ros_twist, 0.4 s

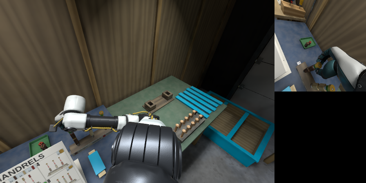R 425 -376 1004, 0 1 -100, 99 -16 0, 16, tips 14 31 124, 24 62 126, 6 61 125, -10 41 56, -22 41 51. Base. Head -79 40. Camera 7 -90 1558, 15 -75 -64, -98 -20 0

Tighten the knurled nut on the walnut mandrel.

twist: {linear: {x: 0.001, y: 0.001, z: 0.000}, angular: {x: 0.01, y: -0.01, z: -1.78}}
gripper: {position: 0.002}
thumb: {thumb_x: 0.000, thumb_y: 0.000, thumb_z: 0.000}
index: {index_x: 0.000, index_y: 0.000, index_z: 0.000}
middle: {middle_x: 0.000, middle_y: 0.000, middle_z: 0.000}
ring: {ring_x: -0.001, ring_y: 0.003, ring_z: -0.002}
little: {little_x: 0.000, little_y: 0.000, little_z: 0.000}
cmd_vel: {linear: {x: 0.000, y: 0.000}, angular: {z: 0.000}}
head: {pan: 0.00, tilt: 0.00}
